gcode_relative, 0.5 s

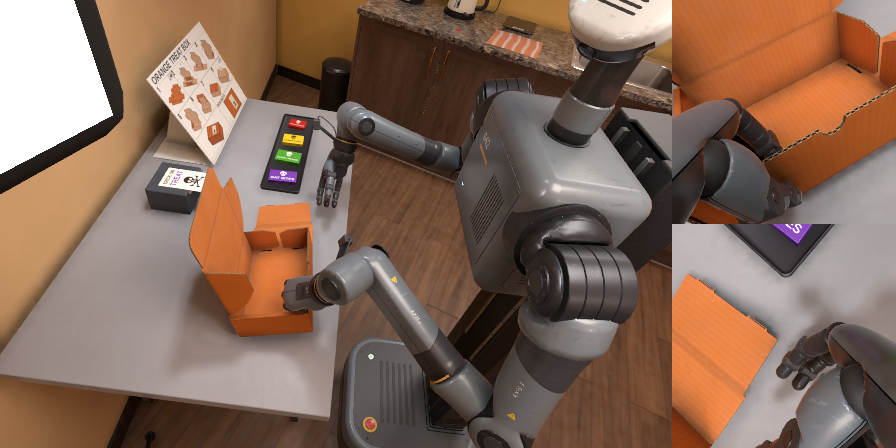R 397 -243 90, 5 86 -50, 14 -50 -85, 63, tips 17 7 124, 27 87 125, 6 87 124, -16 87 121. L 403 57 59, -24 -34 -91, -97 -1 25, 0, tips 17 -38 123, 24 -51 123, 6 -51 123, -13 -49 121. Base. Camera 400 525 804, -4 -69 -73, -99 -7 12

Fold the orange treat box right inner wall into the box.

T1 G91 G1 X24.2 Y1.3 Z-36.2 A0.5 B2.4 C-2.3 S63.9
T2 G91 G1 X1.5 Y0.4 Z4.2 A0.0 B1.6 C0.0 S0.3
